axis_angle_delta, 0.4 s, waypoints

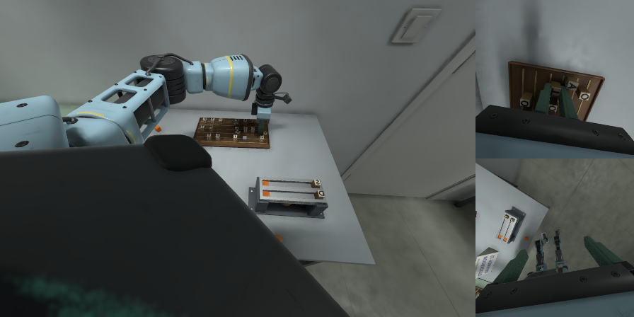R 402 -158 394, 0 0 -100, 0 -100 0, 110. L 587 392 26, 0 0 -100, -72 -69 0, 17. Base. Head 50 51. Camera 174 58 474, 41 48 -78, 76 -65 0

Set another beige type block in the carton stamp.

left position: -0.5 -1.2 4.2; rotation: -0.07 -0.24 0.97 0.3; gripper: 0.0
base: 0.0 0.0 0.0
head: -0.1 -0.1
